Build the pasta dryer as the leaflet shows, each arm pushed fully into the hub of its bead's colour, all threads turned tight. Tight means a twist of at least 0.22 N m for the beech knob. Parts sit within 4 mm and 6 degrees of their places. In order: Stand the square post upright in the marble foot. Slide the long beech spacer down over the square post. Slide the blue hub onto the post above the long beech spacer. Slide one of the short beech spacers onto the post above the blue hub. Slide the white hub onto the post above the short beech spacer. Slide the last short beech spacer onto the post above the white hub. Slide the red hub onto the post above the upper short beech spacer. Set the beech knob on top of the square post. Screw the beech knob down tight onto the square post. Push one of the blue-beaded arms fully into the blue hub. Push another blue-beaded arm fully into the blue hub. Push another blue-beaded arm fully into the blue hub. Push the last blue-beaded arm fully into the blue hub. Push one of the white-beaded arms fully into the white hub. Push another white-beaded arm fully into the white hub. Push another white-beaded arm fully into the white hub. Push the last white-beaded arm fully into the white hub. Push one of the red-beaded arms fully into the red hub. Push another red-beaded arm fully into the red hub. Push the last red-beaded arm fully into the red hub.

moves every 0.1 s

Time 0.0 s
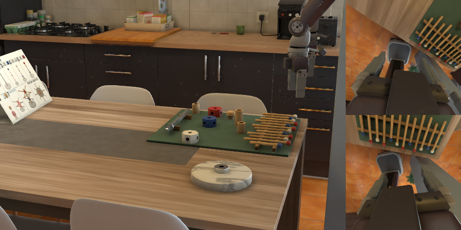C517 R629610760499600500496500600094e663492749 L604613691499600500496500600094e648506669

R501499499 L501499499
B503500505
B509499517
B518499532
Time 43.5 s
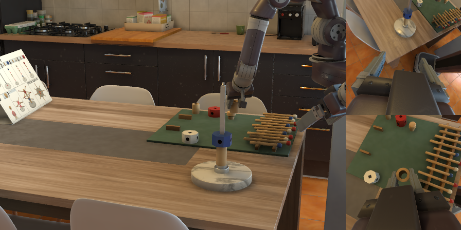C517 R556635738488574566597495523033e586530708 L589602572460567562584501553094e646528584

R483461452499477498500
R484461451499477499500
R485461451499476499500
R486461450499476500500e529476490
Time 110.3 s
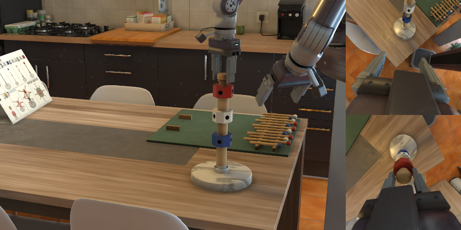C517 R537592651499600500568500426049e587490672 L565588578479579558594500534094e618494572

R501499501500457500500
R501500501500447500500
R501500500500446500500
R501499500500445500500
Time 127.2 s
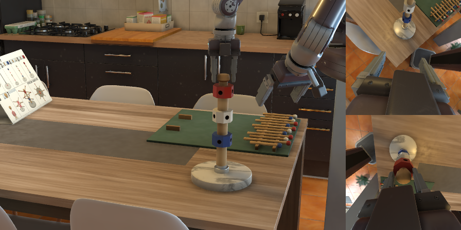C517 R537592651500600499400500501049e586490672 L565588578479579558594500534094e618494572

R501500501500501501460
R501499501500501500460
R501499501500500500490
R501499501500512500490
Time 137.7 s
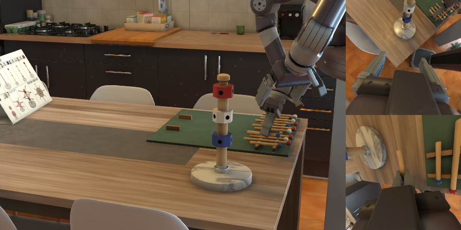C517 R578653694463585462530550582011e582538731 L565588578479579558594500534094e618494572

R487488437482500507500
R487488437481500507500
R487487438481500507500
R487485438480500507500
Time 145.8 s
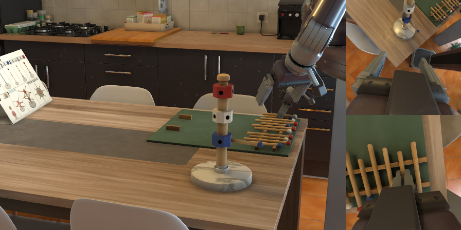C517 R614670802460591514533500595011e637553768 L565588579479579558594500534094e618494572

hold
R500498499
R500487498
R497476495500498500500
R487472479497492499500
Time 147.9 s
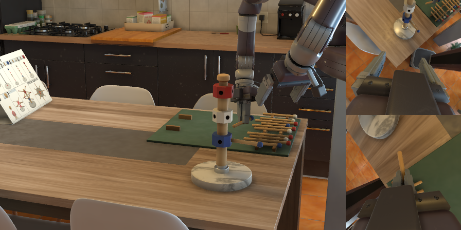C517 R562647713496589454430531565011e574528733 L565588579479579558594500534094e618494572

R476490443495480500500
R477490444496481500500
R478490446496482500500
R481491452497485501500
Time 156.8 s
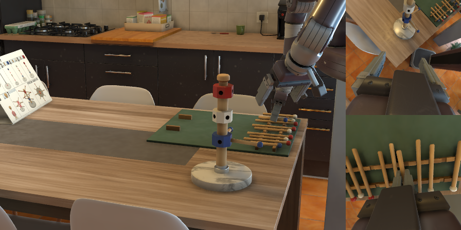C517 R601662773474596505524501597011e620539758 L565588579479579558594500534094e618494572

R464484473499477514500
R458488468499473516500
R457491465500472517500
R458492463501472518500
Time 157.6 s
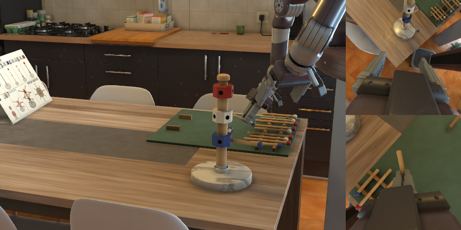C517 R565654743440576474448488585011e607542749 L565588579479579558594500534094e617494572

R462492456503473519500
R463492455503473519500
R465492455503473519500
R467492455504473520500
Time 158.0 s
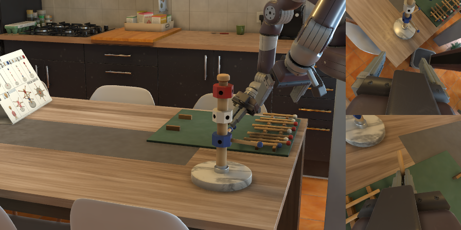C517 R549652725437562453425467557011e597548743 L565588579479579558594500534094e617494572

R467492454504473520500
R468492454504474519500
R469492454504474519500
R469492454504473520500
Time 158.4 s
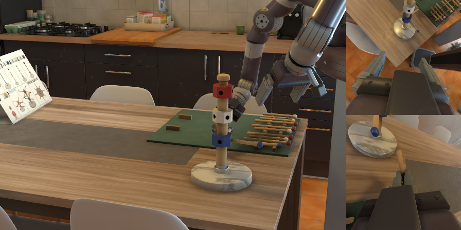C517 R535649706444549433421443524011e586554733 L565588579479579558594500534094e618494572

R470492454504473520500
R471492454504474520500e481520472 Le500499500
R472492453504474520500
R473491453504474520500
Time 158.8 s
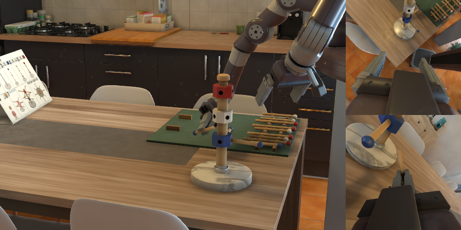C517 R522646686461540417438422491011e577562722 L565588579479579558594500534094e618494572

R474491454505475520500
R476491456505476519500
R479491459504478518500
R483492463504481516500
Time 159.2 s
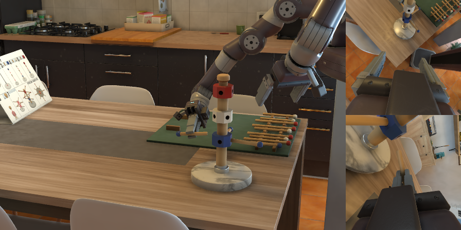C517 R511643668481539410467411469011e569569711 L565588578479579558594500534094e618493572

R488493470504484514500
R494494475503487511500
R504496482502492507500
R511497488501496504500
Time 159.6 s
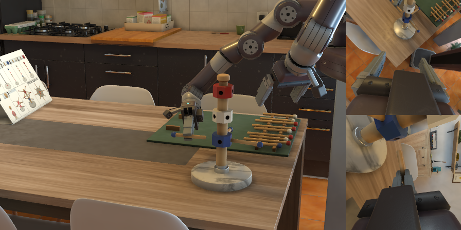C517 R510641659490541409485409461011e567572704 L565588578479579558594500534094e618493572

R510497494
hold
hold
hold
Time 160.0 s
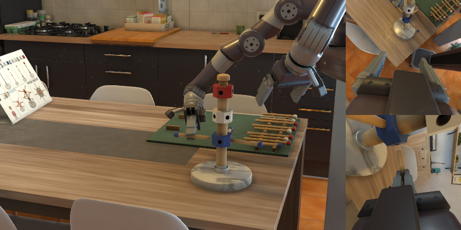C517 R512641658491541409486409461011e567570703 L565588578479579558594500534094e618493572

hold
hold
hold
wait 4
R506499499
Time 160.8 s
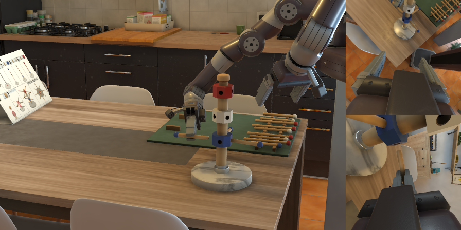C517 R512641658490541409486409461011e567570703 L565588578479579558594500534094e618493572

R510498498
R511498498
R511499497
R511500497
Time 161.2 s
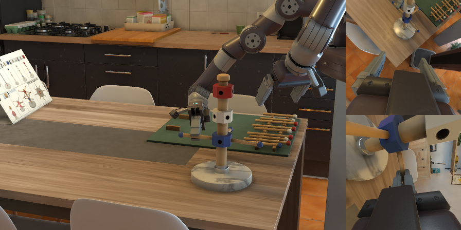C517 R516641656490541409486409461011e568567703 L565588578479579558594500534094e618493572

R512499497
R511497497500499502500
R509496497501499503500
R506497498
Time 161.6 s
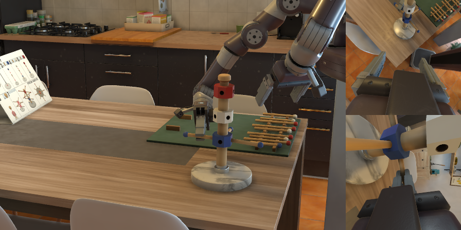C517 R520640655489542410489409460011e569563702 L565588578479579558594500534094e618494572

hold
hold
hold
hold
R502499500500500500519
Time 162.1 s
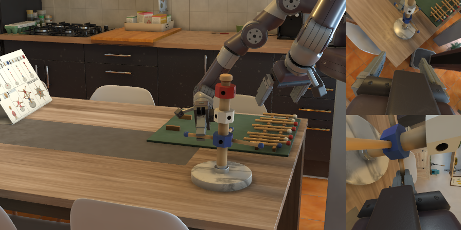C517 R520640655490541410489409460011e569562702 L565588578479579558594500534094e618493572

hold
hold
hold
R501496506
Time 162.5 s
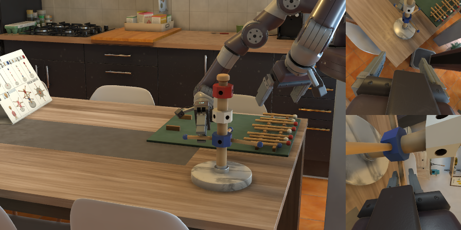C517 R520640655490541410489409460030e569562702 L565588578479579558594500534094e618493572

R500492517500501500500
R501490525498505497500
R503492528496512492500
R505495527495518488500
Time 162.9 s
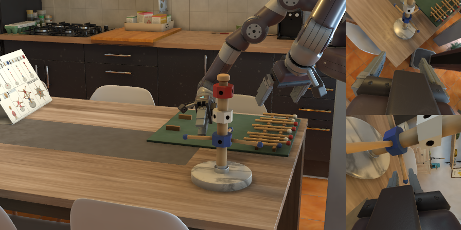C517 R521637666482539410477409465030e570559708 L565588578479579558594500534094e618493572

R508499524493523485500e514492514 Le499500500
R509500522493525483500
R510501523493526482500
R511501523493526483496
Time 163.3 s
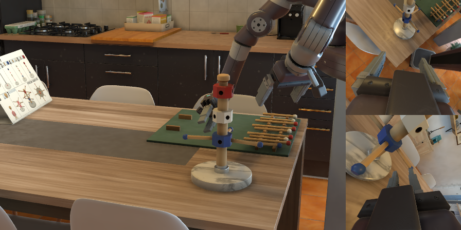C517 R524638676458537417446416490030e576555714 L565588578479579558594500534094e617493572

R513501524493527483500
R514502523494526483500
R516502523494526483500
R517503523494526483500
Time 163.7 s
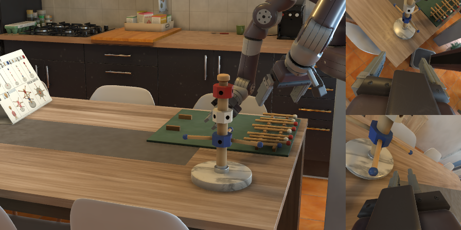C517 R530639686439543434429433522026e582548717 L565588579479579558594500534094e617494572

R519504523494526482500
R521505521494526482500
R522507520495526483500
R524508520495526483500
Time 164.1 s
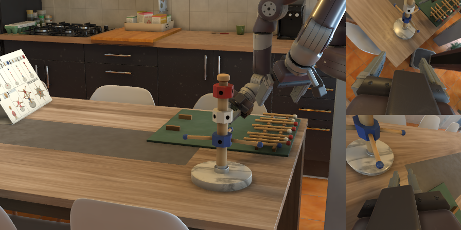C517 R539641696429555455430455556026e587542719 L565588578479579558594500534094e617494572

R526509519495526482500
R528511518495526482500e502489499 Le500501500
R529512517495526483500
R531512517495526482500
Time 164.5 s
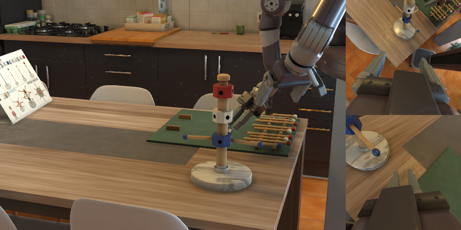C517 R552646703433570477449478583026e589537719 L565588578479579558594500534094e617494572

R532512516496526482500
R534512515496526482500e494494498 Le500501500
R535512514496527482500e492496499 Le500502500
R536512514496527483500
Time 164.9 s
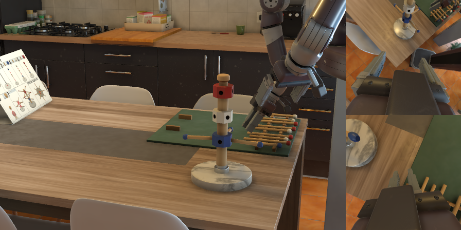C517 R567652710448585495482494598026e588534718 L565588578479579558594500534094e618494572

R536512513497526483500
R534510511497524484500
R530508509497522485500
R526507507498519487500
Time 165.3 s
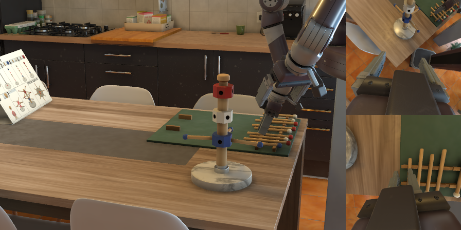C517 R581656714468595505515500599026e587534718 L565588578479579558594500534094e618494572

R521506506499516490500
R516504504499512493500
R512503503499508495500
R508501502499505496500
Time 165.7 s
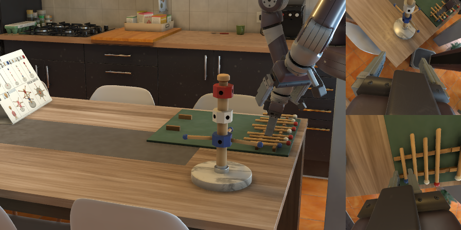C517 R587658715479597507531500595026e587534718 L565588578479579558594500534094e618494572

R503500501
hold
hold
hold
hold
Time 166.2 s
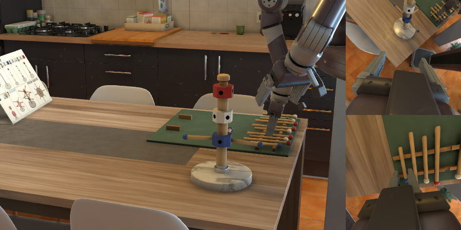C517 R587658715480598507532500595026e587534718 L565588578479579558594500534094e618494572

R499508501
R497518502
R496521502
R497519501
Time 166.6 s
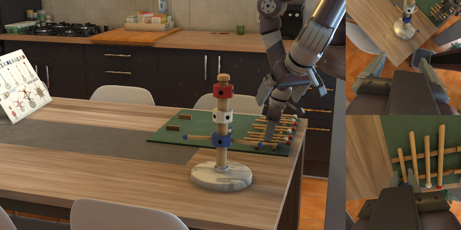C517 R586664716480598507532500595026e586540719 L565588578479579558594500534094e618494572

R497516501
R498513501500501501474
R500507501
R501502500
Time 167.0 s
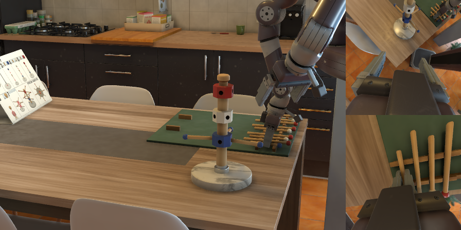C517 R585670716479598507533500594011e585546719 L565588578479579558594500534094e618494572

hold
R500498500
R498487500
R494475499501501500500
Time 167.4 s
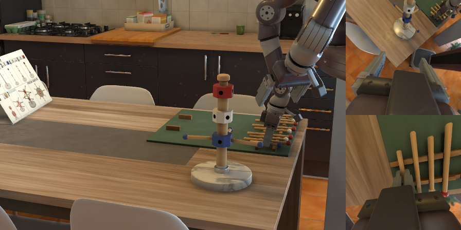C517 R584668716479598507533500594011e585544719 L565588578479579558594500534094e618494572

R476470496501506502500
R457471493501511505500
R444474490501513506500
R440477488501514507500
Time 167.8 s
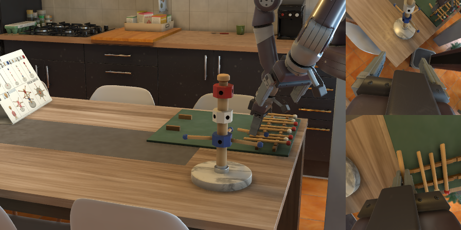C517 R568656714475596512545500589011e580532708 L565588578479579558594500534094e618494572

R438478487501515508500
R439477486501515509500
R441477484500515509500
R441476482499515510500
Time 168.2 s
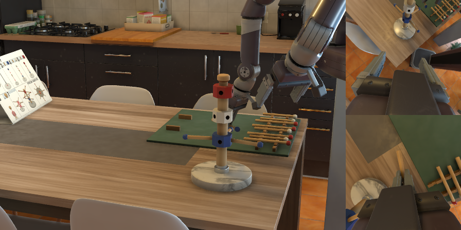C517 R542647708468593520564506577011e573525696 L565588578479579558594500534094e618494572

R441476481498515510500
R442475479498515511500
R444475476497515511500
R445475473496516512500
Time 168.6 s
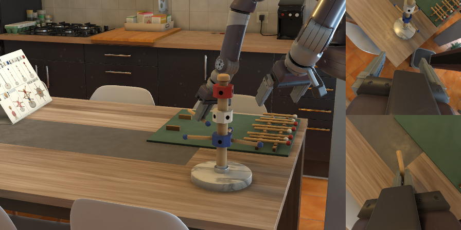C517 R517637699459588525577518560011e567522686 L565588578479579558594500534094e618494572

R448474469495516512500
R452474464494516512500
R457475458493515512500
R461478453493515513500
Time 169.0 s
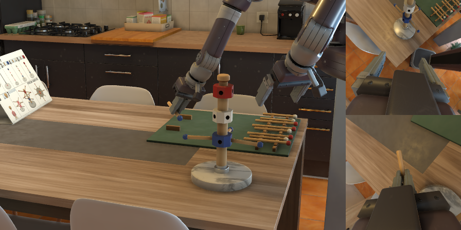C517 R496627684452583529585536539011e563521676 L565588578479579558594500534094e618494572

R470484447493516513500
R480491443493516514500
R493501441494515516500
R505510441496515517500
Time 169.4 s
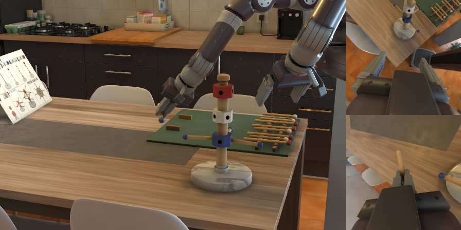C517 R486623660443575534582556515011e564530660 L565588578479579558594500534094e618494572

R520518446497514518500
R531521452497512518500
R539520460497510518500
R545519465497509517500
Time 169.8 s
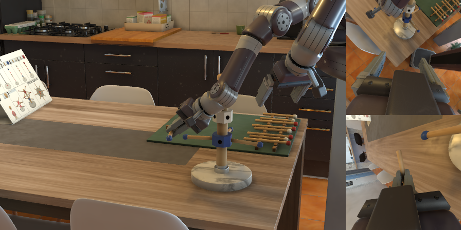C517 R498632638433560543566575498011e574546643 L565588578479579558594500534094e618494572

R549518469497508516500
R551517473496507516500
R548514479496505514500
R542511487497504512500
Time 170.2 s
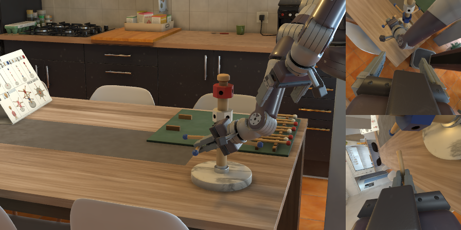C517 R519639626425546547546588488011e589558632 L565588578479579558594500534094e618494572

R529506500498503508500
R517503511
R507500511
hold
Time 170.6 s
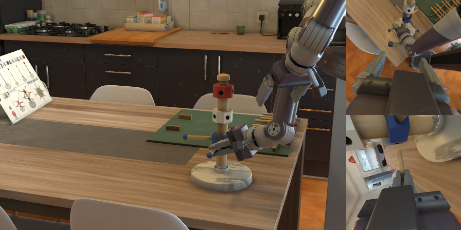C517 R527641627423541549540591486011e593559630 L565588578479579558594500534094e618494572

hold
hold
hold
hold
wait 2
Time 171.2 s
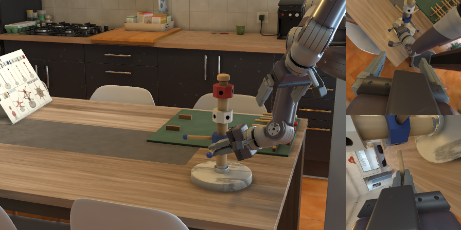C517 R527641627423541549540591486011e593559630 L565588578479579558594500534094e618494572

hold
R500500502
hold
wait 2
R503499505
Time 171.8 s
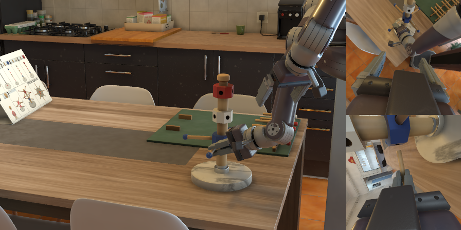C517 R527641627423541549540591486011e593559630 L565588578479579558594500534094e618494572

R505499509
R504499511
R504499510
R504499511
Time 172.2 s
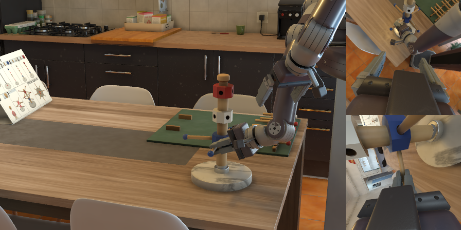C517 R529641631423541549540591486011e593557630 L565588578479579558594500534094e618494572

R504499512
R503498512499501501500
R504497510497501501500
R502497506
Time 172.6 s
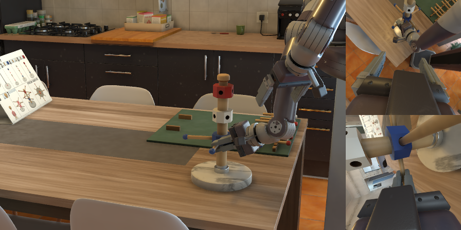C517 R530641635423542548539591484011e593554631 L565588578479579558594500534094e618494572

hold
hold
R501499502
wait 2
R501499502500500500519
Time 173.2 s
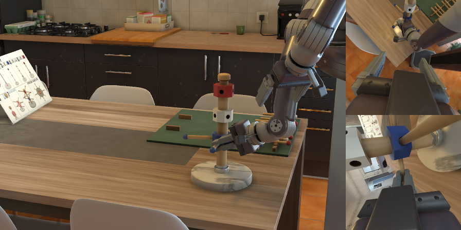C517 R530640635423542548539591483011e592554631 L565588578479579558594500534094e618494572

hold
hold
hold
R506496497
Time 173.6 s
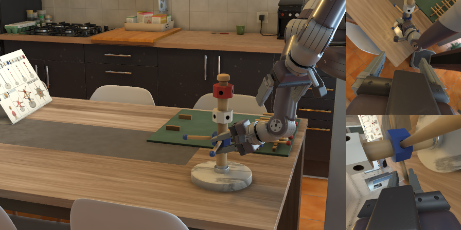C517 R530640635423542548539591483030e592554632 L565588578479579558594500534094e618494572

R515491491500499500500
R528483495502496499500
R540476509505492496500
R544474526508488493496
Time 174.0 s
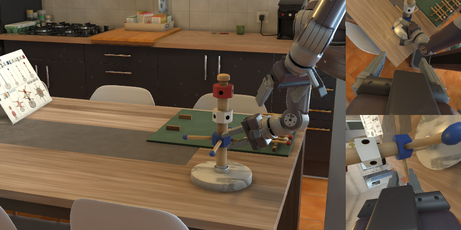C517 R541634634421543544542590489030e599544628 L565588578479579558594500534094e618494572

R542478540509485491500
R536487550510484489500
R529498557512484487500
R522509561513484485500
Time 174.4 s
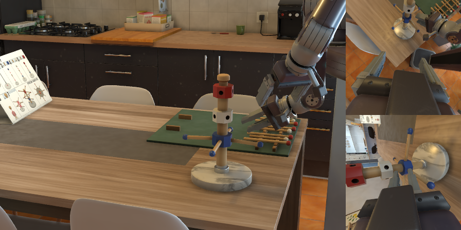C517 R556628653419550531555582513026e603531633 L565588578479579558594500534094e618494572

R518518562514485482500
R516525559513485480500
R516530557512483477500
R517531553510482475500
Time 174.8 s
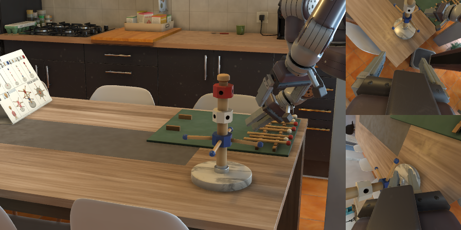C517 R563639677430567524570558542026e589534649 L565588578479579558594500534094e618494572

R517529549508481474500
R519525547506480473500
R521520547505479474500
R524517549503479475500
